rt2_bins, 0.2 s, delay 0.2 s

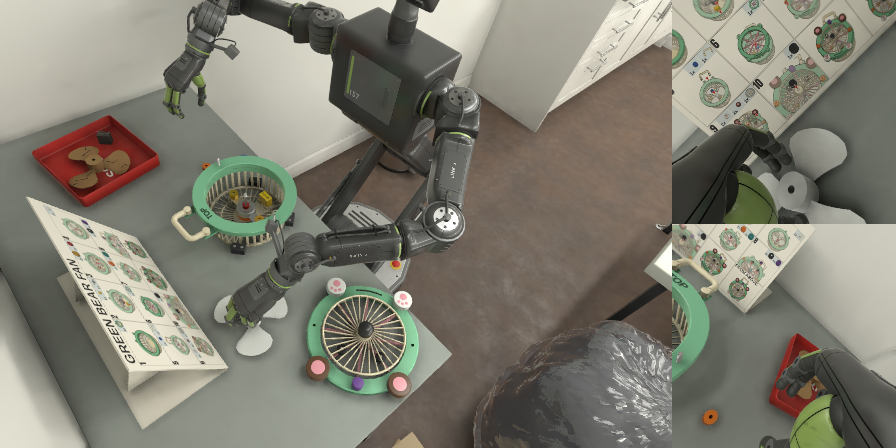R 440 -313 195, -2 0 -100, 100 0 -2, 50, tips 15 14 124, 23 79 125, 7 80 125, -10 40 65, -21 39 59. L 656 177 43, 0 -1 -100, -96 30 0, 52, tips 15 -13 124, 24 -80 125, 6 -80 125, -10 -41 66, -22 -39 60. Base. Camera 921 536 962, -50 -35 -79, -68 72 12

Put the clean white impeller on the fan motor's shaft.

0 128 128 128 128 128 128 122 128 128 128 128 128 128 128 128 128 128 128 128 128 128 128 128 128 128 128 128 128 149 128 127 128 128 130 128 128 130 128 128 128 128 128 128 128 128 128 128
